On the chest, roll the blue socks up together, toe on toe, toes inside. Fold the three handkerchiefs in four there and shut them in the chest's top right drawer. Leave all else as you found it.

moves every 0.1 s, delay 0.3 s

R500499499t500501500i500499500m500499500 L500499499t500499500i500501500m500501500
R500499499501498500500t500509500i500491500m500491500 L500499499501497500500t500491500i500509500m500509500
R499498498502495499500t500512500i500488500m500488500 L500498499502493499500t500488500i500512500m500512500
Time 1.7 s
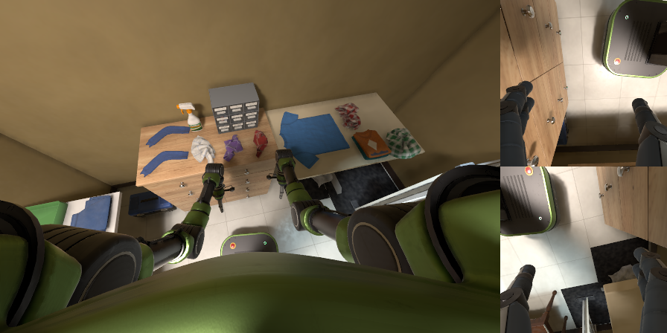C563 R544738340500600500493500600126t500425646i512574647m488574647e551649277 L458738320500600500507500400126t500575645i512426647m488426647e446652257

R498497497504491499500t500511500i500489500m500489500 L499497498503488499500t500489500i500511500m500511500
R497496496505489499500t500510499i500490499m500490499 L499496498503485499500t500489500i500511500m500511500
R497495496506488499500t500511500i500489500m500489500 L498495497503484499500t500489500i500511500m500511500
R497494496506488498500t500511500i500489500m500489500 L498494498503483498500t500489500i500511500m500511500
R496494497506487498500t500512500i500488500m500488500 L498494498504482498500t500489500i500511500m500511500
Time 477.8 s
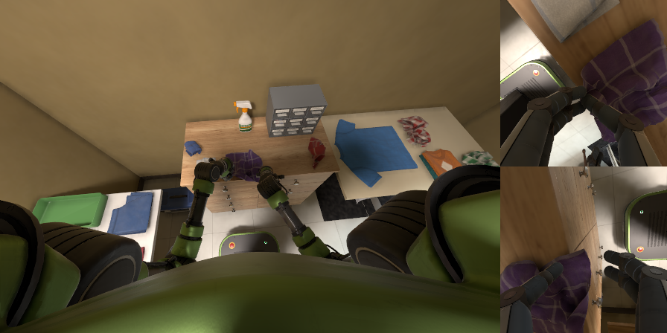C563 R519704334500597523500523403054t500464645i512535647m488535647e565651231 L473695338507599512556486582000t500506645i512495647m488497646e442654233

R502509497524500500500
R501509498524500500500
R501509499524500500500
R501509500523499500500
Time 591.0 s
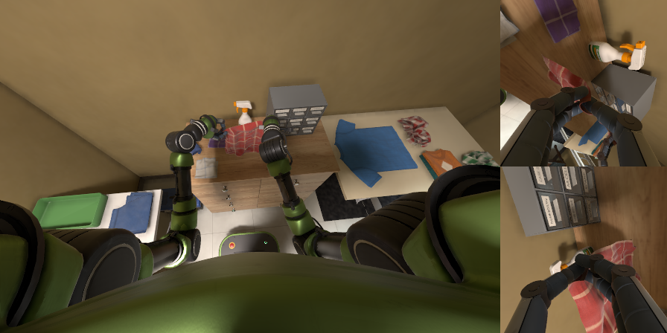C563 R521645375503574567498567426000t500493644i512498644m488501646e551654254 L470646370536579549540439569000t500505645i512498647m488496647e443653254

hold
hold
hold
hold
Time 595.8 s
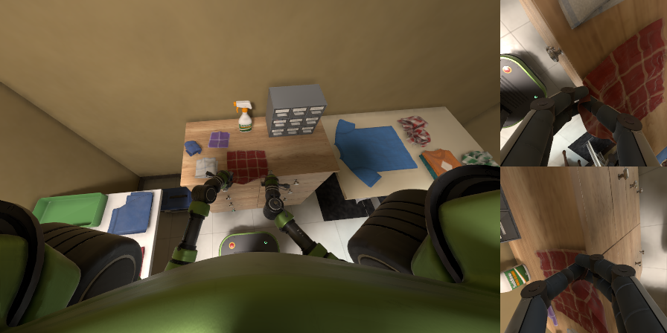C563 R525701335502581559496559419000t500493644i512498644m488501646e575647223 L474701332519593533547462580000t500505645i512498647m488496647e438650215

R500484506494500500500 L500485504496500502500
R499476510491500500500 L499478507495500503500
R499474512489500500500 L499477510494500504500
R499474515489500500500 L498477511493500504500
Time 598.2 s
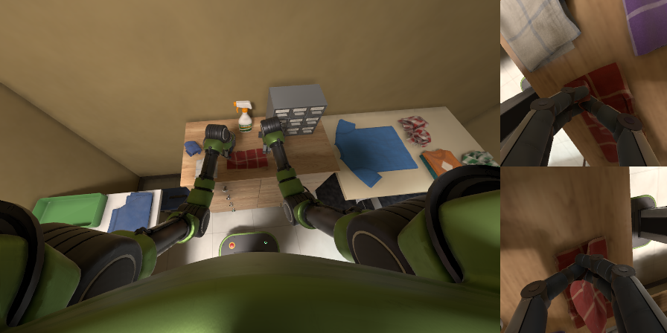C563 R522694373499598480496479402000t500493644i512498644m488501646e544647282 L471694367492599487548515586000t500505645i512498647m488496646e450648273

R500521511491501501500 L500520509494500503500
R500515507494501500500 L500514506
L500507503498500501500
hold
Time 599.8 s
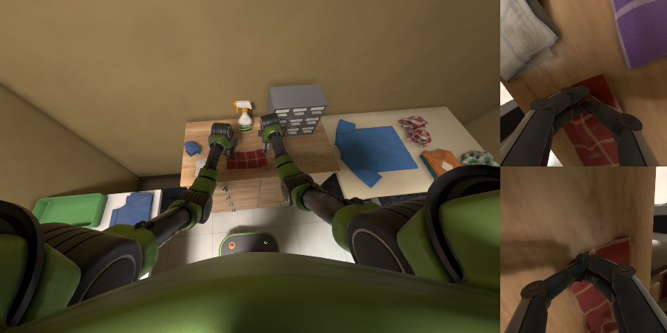C563 R522705380498595470494470405000t500494643i512500644m488501646e542640296 L471704373490598483548520585000t500505645i512497646m488496646e452643283

R499501508521500499500t500495500m500506500 L500500508519500490500t500505501i500494501m500495501
R499500510521500499500t500499500m500501500 L500500510518500490500i500499500
R498499510520500499500 L500500512513500493500
R498498510519500499500 L500499513
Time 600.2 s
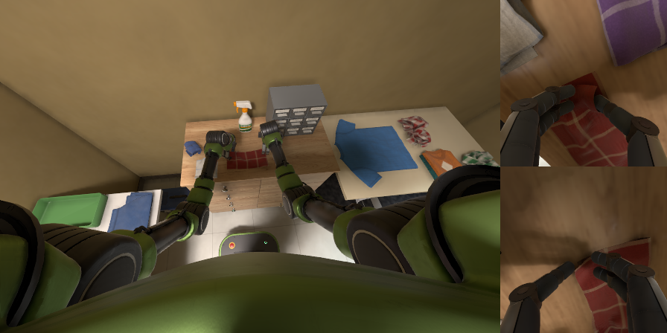C563 R522705384499600492494492401024t500478646i512519647m488521647e544645288 L472705376501600502549498587025t500522645i512480647m488480646e449647275

R499499510514500499500 L500500513
R499499511 L500500513
R499500512 L499500512
R499499512 L499499512
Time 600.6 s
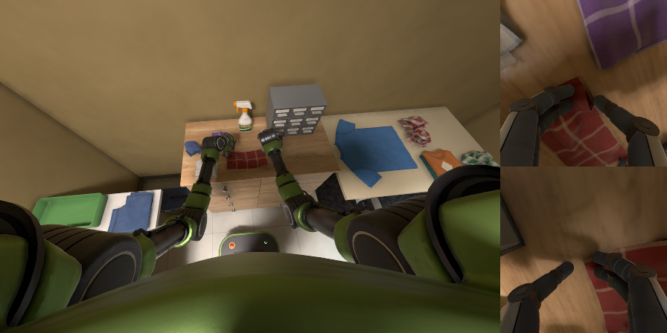C563 R522705388500599513494513401025t500478646i512520647m488521647e545648280 L472705380508599515548483586026t500522646i512479647m488479647e448649270

R499497511 L499498511
R499495508 L500495509
R499489506 L500490507
R500484503 L500484504
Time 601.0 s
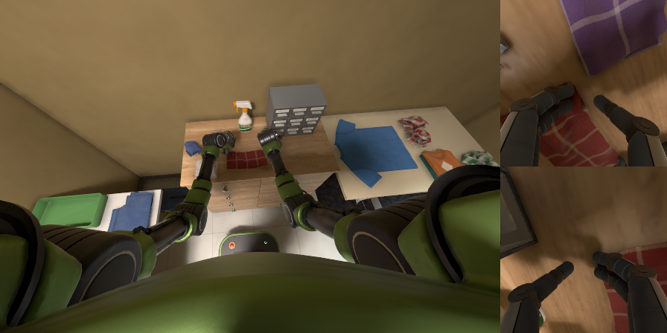C563 R522705391501598518494518402025t500478646i512520647m488521647e544648281 L472705384508598515548483586026t500522646i512479647m488479647e448648274

R500476501 L500476501
R500469498 L501469498
R500463495 L501463494
R501462492 L502462491
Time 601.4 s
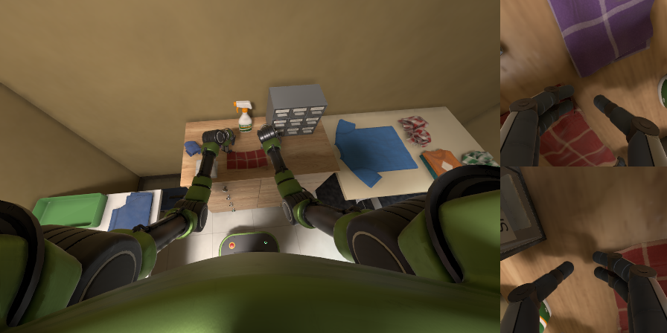C563 R521702394501598518494518402025t500478646i512520647m488521647e544647283 L472702386508598515548482586026t500522646i512479647m488479647e448647277

R501471492 L501471492
hold
R500493497
L500497499
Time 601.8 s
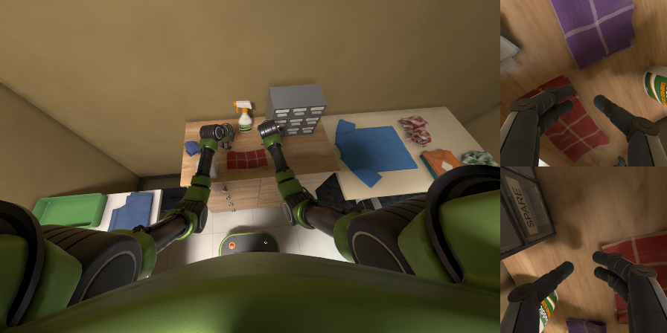C563 R522691392501598518494518402025t500478646i512520647m488521647e544647282 L473691385508598516548482586026t500522646i512479647m488479647e448647276

hold
hold
hold
hold
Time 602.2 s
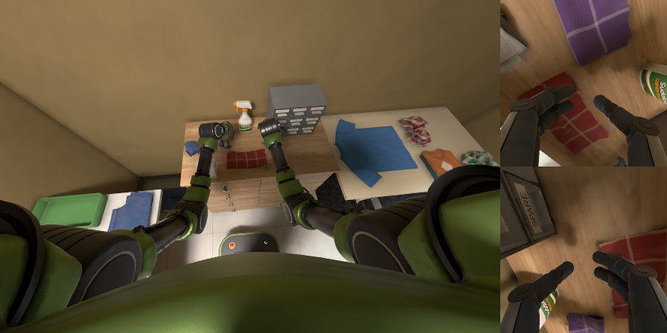C563 R522689392501598518494518402025t500478646i512520647m488521647e544647282 L473689385508598515548482586026t500522646i512479647m488479647e448647275

R502499496t500492500i500508500m500508500 L502499496500505500500t500508500i500492500m500492500
R504498494501500500500t500488500i500513500m500512500 L504499494499510501500t500516500i500484500m500484500
R507498491 L506499492499515501500t500523500i500477500m500477500
R508497490 L507498491498517502500t500525500i500474500m500475500
R508497488501501500500 L508498491498518502500
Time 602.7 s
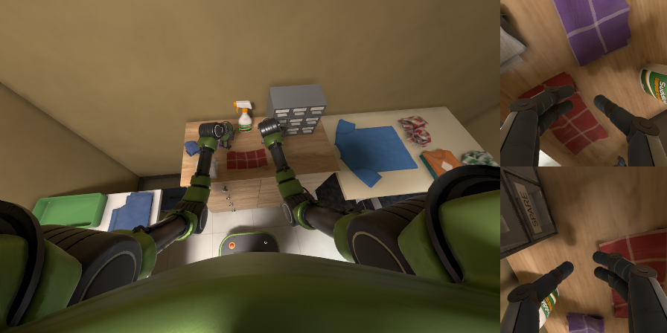C563 R522688392501598518494518402028t500477646i512522647m488522647e544647282 L473688384509598515549483585029t500524646i512478647m488478647e448647275

R508497488 L509498490498519502500
R509497487501501500500 L509499490498520502500t500503499m500496499
R509498486501501500500 L510499490498521502500
R510498485502501499500 L510499491498521502500
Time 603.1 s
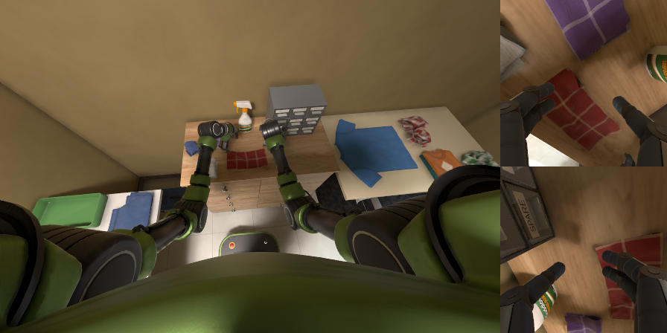C563 R524688389501598519494519402049t500466646i512533647m488532647e545649278 L475688382509599512563485576083t500551646i512451647m488451647e448647276

R510497485 L511499491498522502500
R510497484502500499500 L512499491498522502500
R510497483503500500500 L512499491498523503500
R511498482504500500500 L513500491499523503500
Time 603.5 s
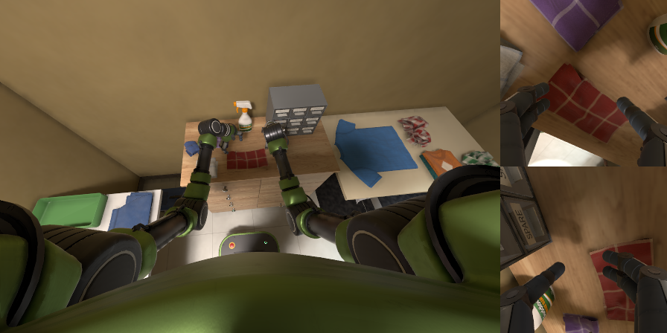C563 R526687385501598520493520402050t500466646i512533647m488533647e547650274 L478688379509599508579488561089t500554645i512447647m488447647e448646278

R512498481504501500500 L515502491499524503500
R512498481504501500500 L516503491499524503500
R512498480505501500500 L517503491499524503500
R512498479505501499500 L516504492499524503500
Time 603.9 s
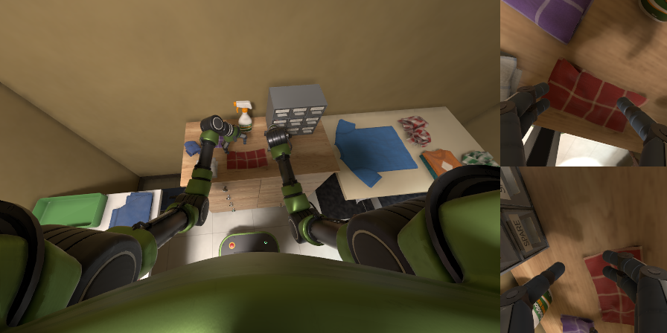C563 R530687380502597523493523403050t500466646i512533647m488533647e549652267 L481688376507600504591492540090t500554645i512447647m488447647e449644282

R512498479505501499500 L516506492499524503500
R511498478505500499500 L515506493500523502500
R510498478505500500500 L514507493500523502500
R509498477505500500500 L513508494500523502500
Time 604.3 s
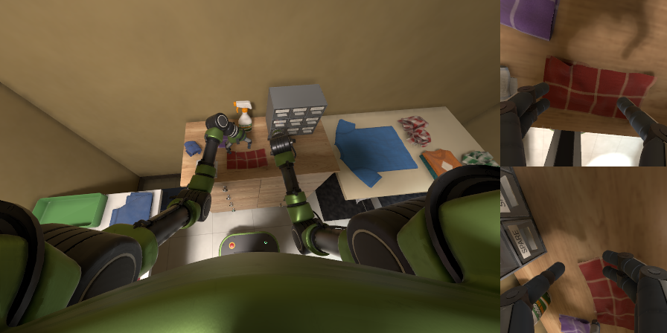C563 R533686374502596528492528404050t500466646i512533647m488533647e551653259 L486690374504600502599495515090t500554645i512447647m488447647e451642285

R507499476505501500500 L513508494499523502500
R506499475505501499500 L511510495499522502500
R504500473505501499500 L510511496500522501500
R503499472505501499500 L509514496500521500500
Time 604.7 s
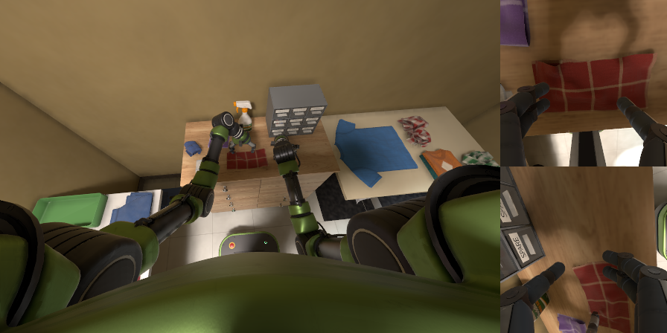C563 R537686368503594533492533406050t500466646i512533647m488533647e553654250 L491692372502600501599498489090t500554645i512447647m488447647e454640289

R502500472505501499500 L508516496500520500500
R501500474505501500500 L506519496500519500500
R500500476504501500500 L504521497500518500500
R499500479504501500500 L502525498500515500500
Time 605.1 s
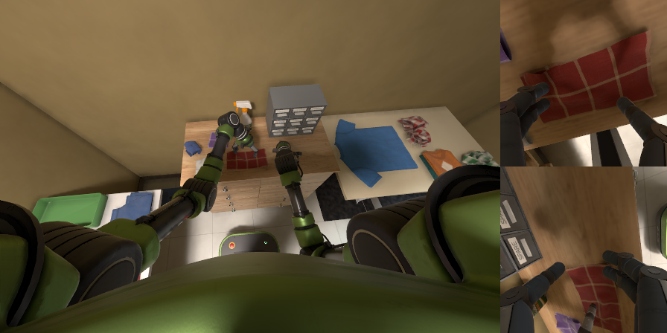C563 R538686360504592538491538408050t500466646i512533647m488533647e556653240 L494696371500600500594500465090t500554645i512447647m488447647e456637293

R497499482 L501527499500512500500
R496499488502500500500 L500521499
hold
hold
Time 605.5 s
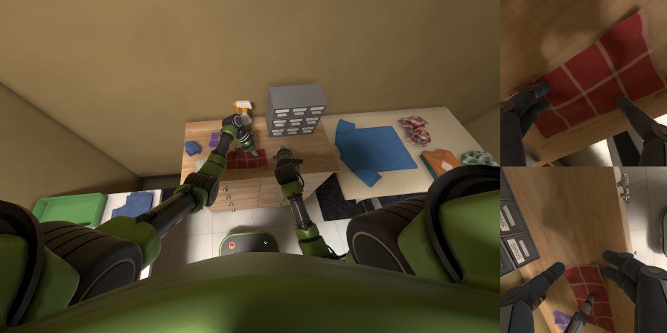C563 R539686353505590542490543410050t500466646i512533647m488533647e559652231 L496702370500600500585499447090t500554645i512447647m488447647e458634297

hold
hold
hold
L500501499
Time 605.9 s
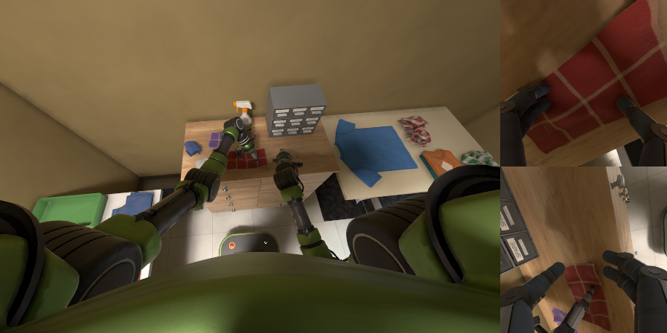C563 R538686350505590544490544411050t500466646i512533647m488533647e560651228 L496708370500600500582500442090t500554645i512447647m488447647e459632299

L500502499
hold
hold
L499502499i500501500
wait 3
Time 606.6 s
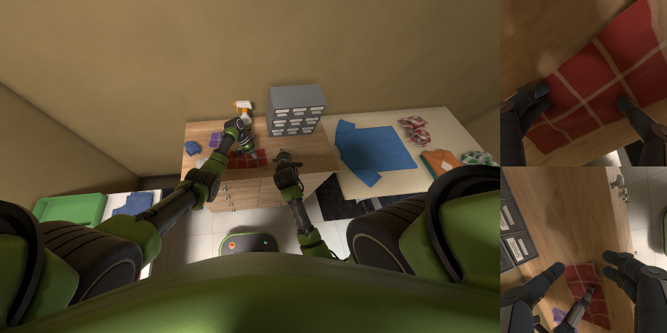C563 R538686350505590544490544411050t500466646i512533647m488533647e560651228 L496708371500600500582500442090t500554645i512447646m488447646e459632300

L499501497499496499500
L498501497499492499500
L497501496499488499500
L496502495499486499500
L496502495500485499500
L496502495499484499500
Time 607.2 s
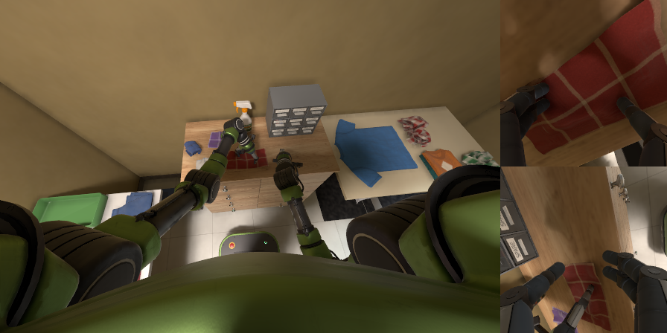C563 R538686350505590544490544411050t500466646i512533647m488533647e560651228 L496708370500600500584500446090t500554645i512447646m488447646e459632299

L496502495499483499500
L496502495499482499500m500500501
L497502495499482499500
L497502494499482499500
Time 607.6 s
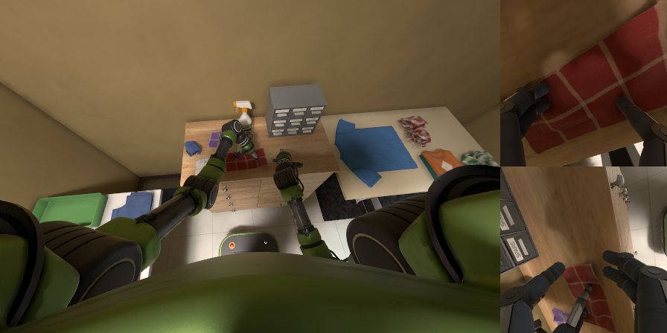C563 R538686350505590544490544411050t500466646i512533647m488533647e560651228 L495708370500600500592500460090t500554645i512447646m488447646e457636295

L497502493499481499500
L497502493500481499500
L497502494500480499500
L497502493500480499500m500502500
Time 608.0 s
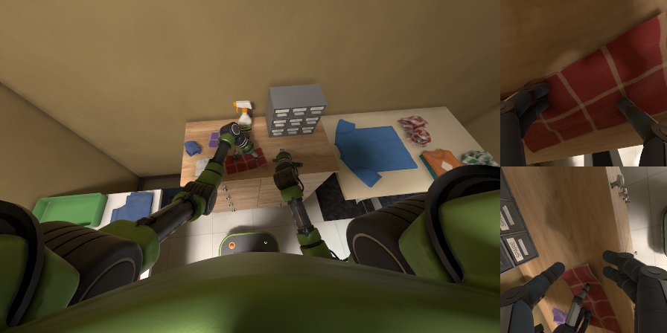C563 R538686350505590544490544411050t500466646i512533647m488533647e560651228 L495708369500600500598500478090t500554645i512447646m488446647e456639290

L497502493500480499500
L497502493500479499500
L497502493500479499500m500502500
L497502493500479499500
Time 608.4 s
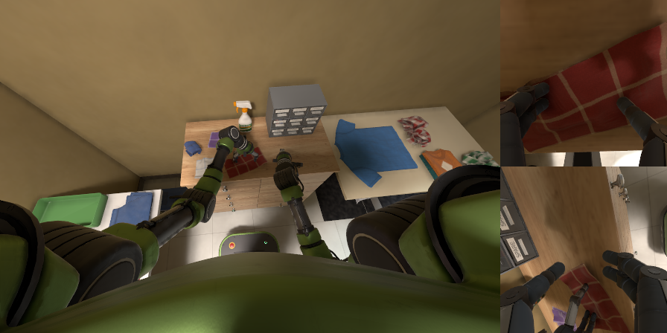C563 R538686350505590544490544411050t500466646i512533647m488533647e560651228 L494708368500600500600500499090t500554645i512447646m488446647e455642285

L497502493500480499500
L497502493500480499500i500499501
L497502493500480499500
L497502493500479499500
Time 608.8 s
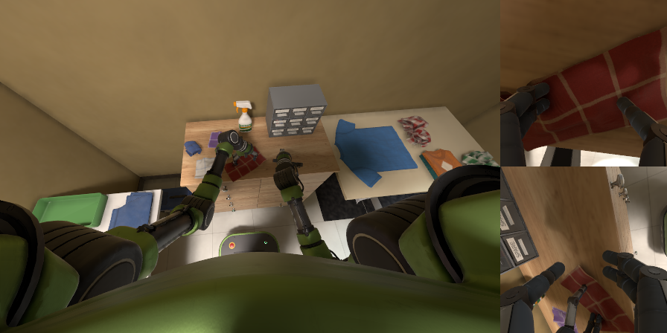C563 R538686350505590544490544411050t500466646i512533647m488533647e560651228 L493708366500600501598500518090t500554645i512447646m488447646e454645279

L498502493500480499500
L498502493500480499500
L498502493500480499500m500501501
L497502493500481499500
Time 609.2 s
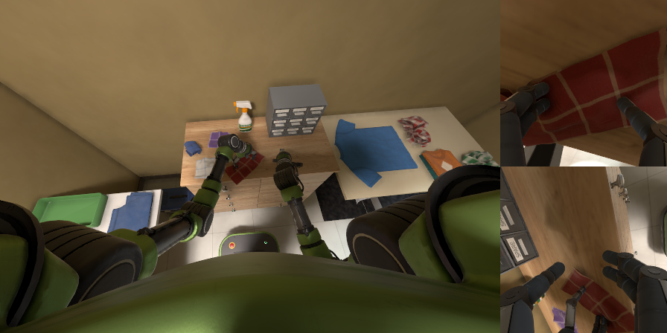C563 R538686350505590544490544411050t500466646i512533647m488533647e560651228 L492708365500600501592500538090t500554645i512447647m488447646e453647275

L497502493500481499500i500501500
L498502493500482499500
L498502493500482499500m500501500
L498502493501483499500
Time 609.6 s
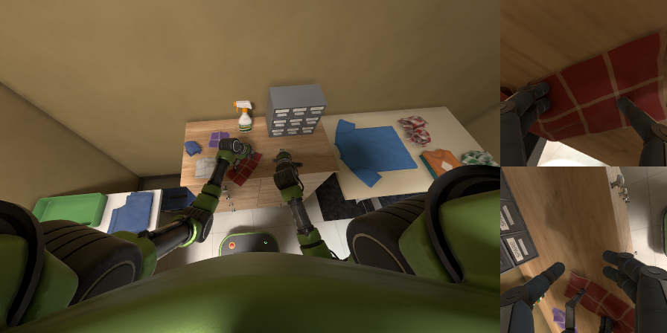C563 R538686350505590544490544411050t500466646i512533647m488533647e560651228 L492708363499600500581500559090t500554645i512447647m488447647e452649271

L498502493501483499500
L498502493501484499500i500499500
L498502493500485499500
L499502494500486499500m500499500
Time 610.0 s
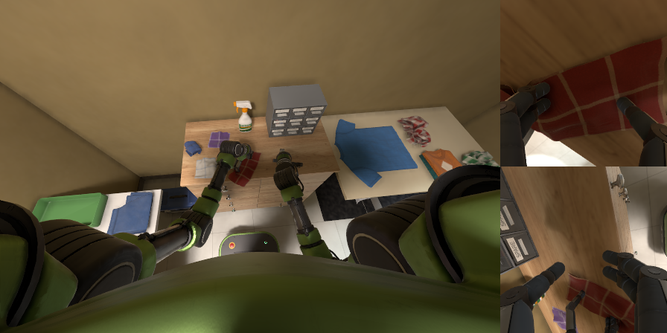C563 R538686350505590544490544411050t500466646i512533647m488533647e560651228 L491708362500600500568500573089t500554645i512448647m488448647e452650267

L499502496501489499500
hold
Li500499500
hold
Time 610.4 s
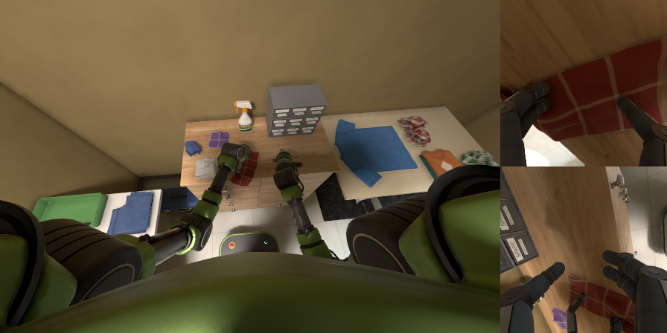C563 R538686350505590544490544411050t500466646i512533647m488533647e560651228 L491708360500600500556500583089t500554645i512448647m488447647e452651265

hold
L498502500500499500500i500499500
L496502502500498500500
L494502505500497500500
L493502506501496499500i500499500m500501500
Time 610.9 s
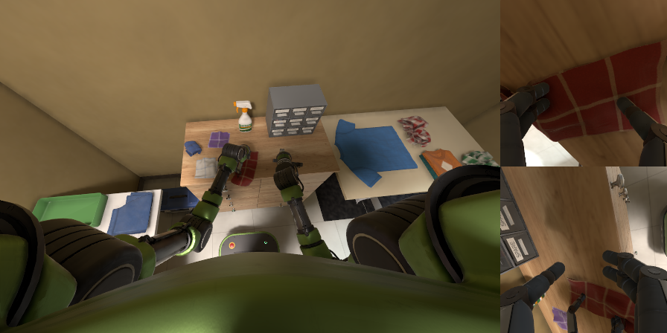C563 R538686350505590544490544411050t500466646i512533647m488533647e560651228 L491708360500600501553499585090t500554645i512447647m488447647e452651264

L492502507501495499500
L491502508501494499500
L491502508501494500500
L492501507501495500500i500501500m500503500
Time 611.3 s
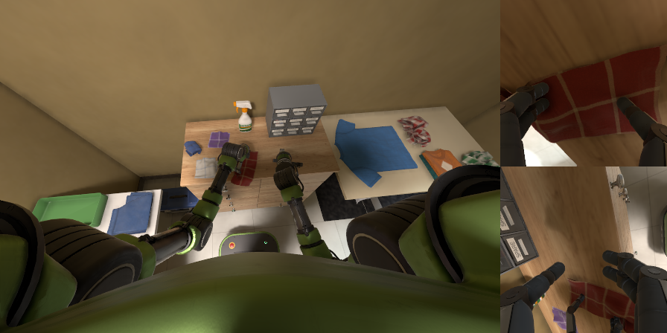C563 R538686350505590544490544411050t500466646i512533647m488533647e560651229 L490708362500600500551500586091t500554645i512446646m488446647e452650265

Li500502501
hold
Lm500503500
hold
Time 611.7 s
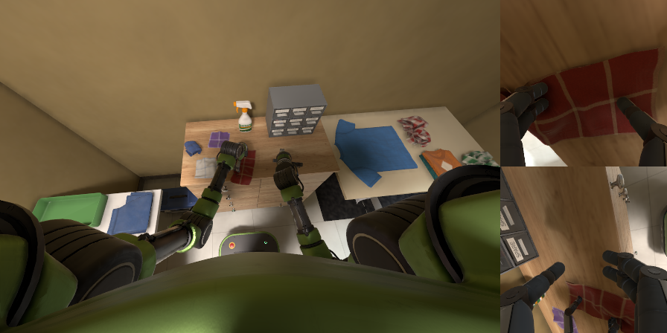C563 R538686350505590544490544411050t500466646i512533647m488533647e560651229 L487708364500600500545500589091t500554645i512445646m488446646e452650267

L499502499i500503500
hold
Lm500501501
Li500503501
hold
Lm500501501
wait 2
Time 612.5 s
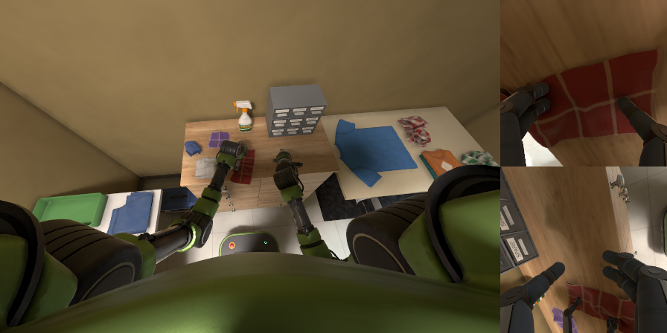C563 R538686350505590544490544411050t500466646i512533647m488533647e560651229 L487708365500600500544500590090t500554645i512446646m488448646e452650267

R494502492503499499500 L498493499i500503500
R486505480508498499500 L497479499501502499500m500501500
R479510469512497498500 L494469499501505499500i500502500m500499500
R475512464515497499500 L491464498502507499500i500499500
R474515465517496499500 L481468496503509498500i500498500
R474517468517496499500 L469473494504510497500
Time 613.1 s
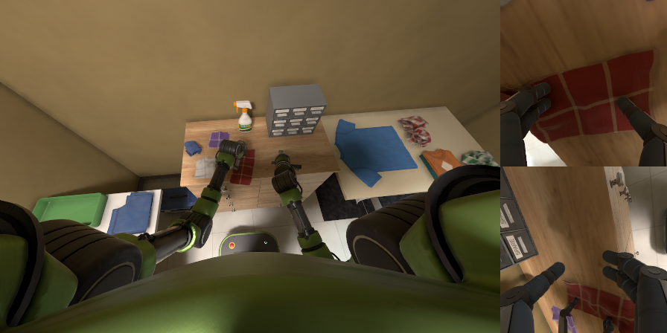C563 R537686349505589546491546412050t500466646i512533647m488533647e562651226 L486706365500600500544500590088t500554645i512449647m488448647e452650266

R475520471518496499500 L453478492505511496500
R475522474518497499500 L440482488505512496500
R474524476519497500500 L433484486506513496500
R472524477519497500500 L431487484506513496500
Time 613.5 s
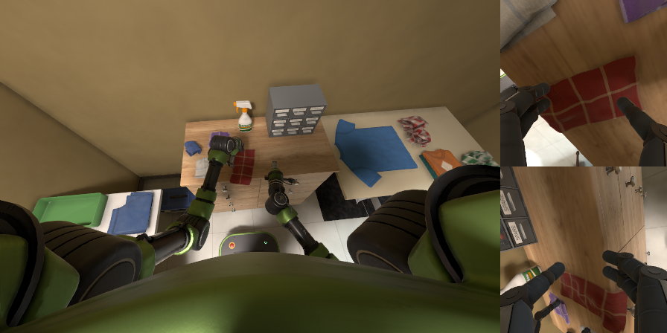C563 R528691337505578562495562422050t500466646i512533647m488533647e573647220 L480695364502600504553496585089t500554645i512448647m488447647e449651265

R467525479520497500500 L435490483506513496500
R460526481520497500500 L441492483505512497500
R453527484520497500500 L448494484504512497500
R447527485520497500500 L453495485503511497500
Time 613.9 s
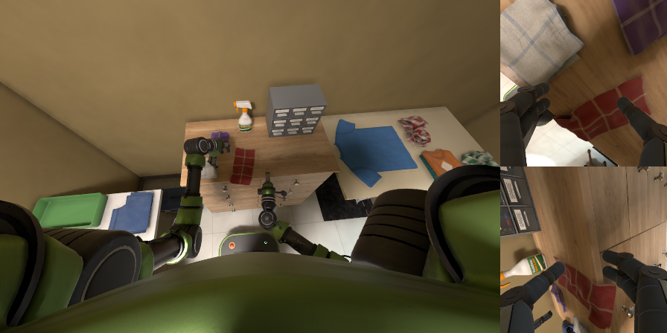C563 R520699330504564576498577436050t500466646i512533647m488533647e582646226 L460690360508599509564488576089t500554645i512447647m488447647e444653257

R445525487520497500500 L459497486503511497500
R448523490519498500500 L466498488503511497500
R456519500517498500500 L474498490502509498500
R466515513515499500500 L482498494501507499500
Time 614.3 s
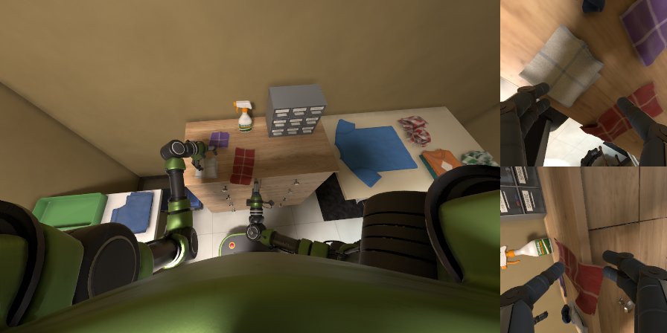C563 R505707326501546589500589454050t500466646i512533647m488533647e575651240 L443688356513598512572482567089t500554645i512447647m488447647e441653254

R478510518511499500500 L490499497
R488506514507499500500 L495499498500503500500
L499500499
hold
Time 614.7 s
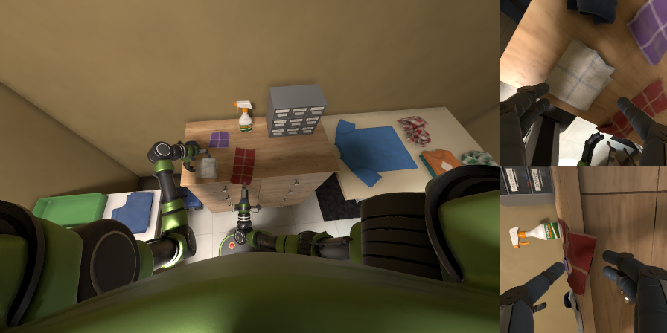C563 R492713327500527596500596473050t500466646i512533647m488533647e554654249 L435688353517598513578478559089t500554645i512447647m488447647e440653255

L501499499500500500500
hold
hold
hold
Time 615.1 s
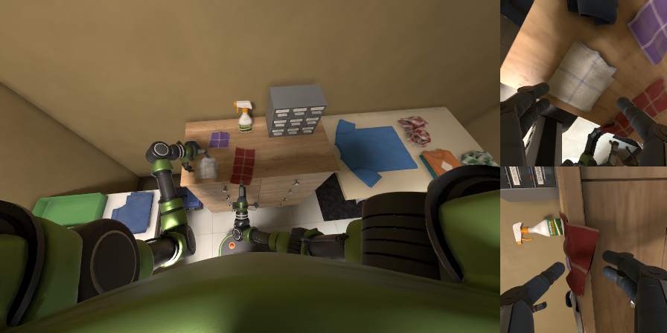C563 R489714329499523597501597477050t500466646i512533647m488533647e545653252 L434688353517598513579478557089t500554645i512447647m488447647e439653255

hold
R502500500
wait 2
R501500499
hold
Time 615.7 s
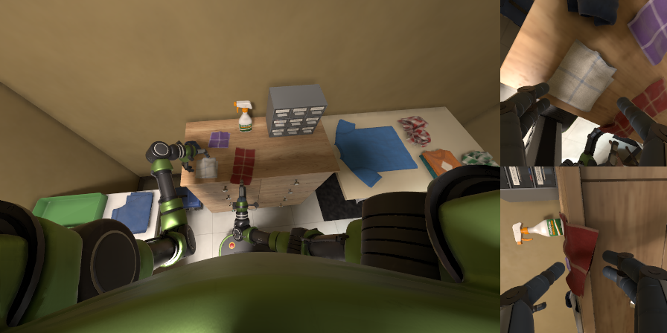C563 R489714329499524597501597476050t500466646i512533647m488533647e545653252 L434688353517598513579478557089t500554645i512447647m488447647e439653255

hold
R500500500t500501500i500499500m500499500
R497500505500501500500t500505500i500494500m500495500
R494500511500502500500
R492500514500503500500t500505500i500494500m500495500
R492500514500503500500t500505500i500494500m500495500
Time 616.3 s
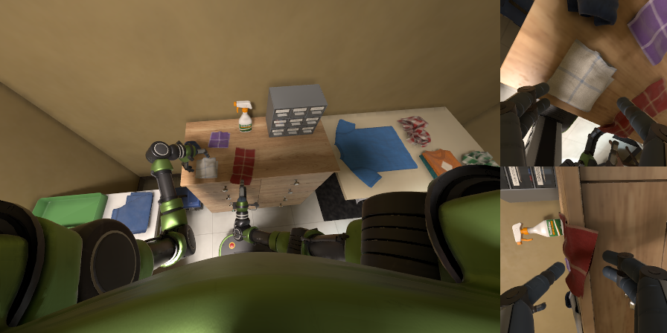C563 R490714330499524597501597476050t500466646i512533647m488533647e545653252 L434688353517598513579478557089t500554645i512447647m488447647e439653255

R494500510500504500500t500506500i500494500m500495500
R496499506t500505500i500494500m500495500
Rt500506500i500494500m500495500
R500498499t500506500i500494500m500495500
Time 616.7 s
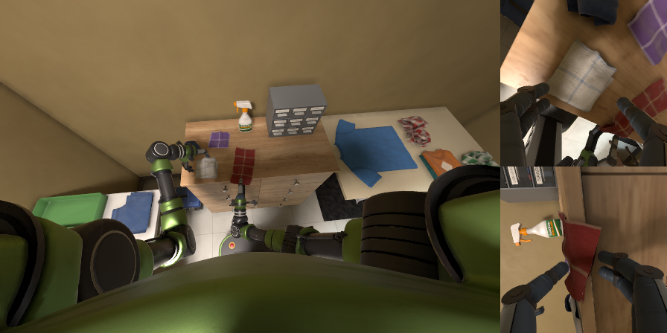C563 R488714333501524597500597476037t500472646i512526647m488527647e539653255 L434688353517598513579478557089t500554645i512447647m488447647e439653255

Rt500506500i500494500m500495500
R501497498t500506500i500494500m500495500
Rt500506500i500494500m500495500
R501498498t500506500i500494500m500499500
